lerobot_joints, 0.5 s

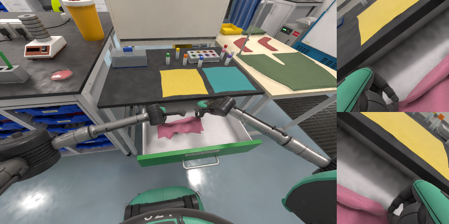R joints 25 55 -35 110 34 -56 42, 507 -240 732, -2 8 -100, 100 4 -2, 0, tips 12 43 123, 16 56 125, 6 45 63, -10 43 56, -22 42 51. L joints 65 23 -84 99 24 -73 80, 490 -43 733, -5 -9 -99, -100 6 4, 0, tips 11 -41 123, 17 -53 124, 6 -45 63, -10 -43 56, -22 -42 50. Torso joints 208. Base. Head -8 42. Camera 154 -12 1249, 61 -10 -78, -14 -99 2
{"right_j1.pos": 25.3, "right_j2.pos": 55.3, "right_j3.pos": -35.4, "right_j4.pos": 110.2, "right_j5.pos": 34.1, "right_j6.pos": -56.4, "right_j7.pos": 41.9, "right_grip.pos": 0, "right_thumb_x.pos": 11.8, "right_thumb_y.pos": 43.1, "right_thumb_z.pos": 122.5, "right_index_x.pos": 16.1, "right_index_y.pos": 56.4, "right_index_z.pos": 125.0, "right_middle_x.pos": 6.4, "right_middle_y.pos": 44.5, "right_middle_z.pos": 62.8, "right_ring_x.pos": -10.1, "right_ring_y.pos": 42.6, "right_ring_z.pos": 55.7, "right_little_x.pos": -21.8, "right_little_y.pos": 41.7, "right_little_z.pos": 50.8, "left_j1.pos": 64.8, "left_j2.pos": 22.7, "left_j3.pos": -84.3, "left_j4.pos": 99.0, "left_j5.pos": 24.3, "left_j6.pos": -73.0, "left_j7.pos": 80.0, "left_grip.pos": 0, "left_thumb_x.pos": 11.4, "left_thumb_y.pos": -41.3, "left_thumb_z.pos": 122.8, "left_index_x.pos": 16.6, "left_index_y.pos": -52.8, "left_index_z.pos": 124.3, "left_middle_x.pos": 6.4, "left_middle_y.pos": -45.5, "left_middle_z.pos": 62.5, "left_ring_x.pos": -10.2, "left_ring_y.pos": -42.6, "left_ring_z.pos": 55.5, "left_little_x.pos": -21.9, "left_little_y.pos": -41.7, "left_little_z.pos": 50.5, "t1.pos": 207.8, "forward.pos": 0.0, "left.pos": 0.0, "turn_left.pos": 0.0, "pan.pos": -7.9, "tilt.pos": 42.0}

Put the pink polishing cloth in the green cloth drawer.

{"right_j1.pos": 24.9, "right_j2.pos": 55.2, "right_j3.pos": -35.5, "right_j4.pos": 110.1, "right_j5.pos": 33.4, "right_j6.pos": -55.7, "right_j7.pos": 42.2, "right_grip.pos": 0, "right_thumb_x.pos": 16.9, "right_thumb_y.pos": 53.6, "right_thumb_z.pos": 119.0, "right_index_x.pos": 18.3, "right_index_y.pos": 42.8, "right_index_z.pos": 119.8, "right_middle_x.pos": 6.4, "right_middle_y.pos": 44.6, "right_middle_z.pos": 62.9, "right_ring_x.pos": -10.6, "right_ring_y.pos": 42.2, "right_ring_z.pos": 55.7, "right_little_x.pos": -21.4, "right_little_y.pos": 41.7, "right_little_z.pos": 50.8, "left_j1.pos": 64.5, "left_j2.pos": 22.7, "left_j3.pos": -84.5, "left_j4.pos": 98.9, "left_j5.pos": 23.4, "left_j6.pos": -72.6, "left_j7.pos": 80.3, "left_grip.pos": 0, "left_thumb_x.pos": 15.4, "left_thumb_y.pos": -42.3, "left_thumb_z.pos": 121.8, "left_index_x.pos": 16.6, "left_index_y.pos": -51.8, "left_index_z.pos": 123.3, "left_middle_x.pos": 6.4, "left_middle_y.pos": -45.5, "left_middle_z.pos": 64.5, "left_ring_x.pos": -10.2, "left_ring_y.pos": -40.6, "left_ring_z.pos": 58.5, "left_little_x.pos": -22.0, "left_little_y.pos": -41.7, "left_little_z.pos": 51.5, "t1.pos": 207.8, "forward.pos": -0.1, "left.pos": 0.0, "turn_left.pos": 0.0, "pan.pos": -7.9, "tilt.pos": 42.0}
